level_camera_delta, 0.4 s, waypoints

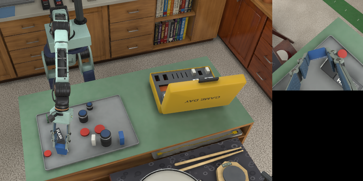R -339 1282 808, -8 87 -48, -99 -1 16, 47. Base. Camera 2294, 2 74 67, 100 -2 0

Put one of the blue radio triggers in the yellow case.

R599483605515457506491 B500500500
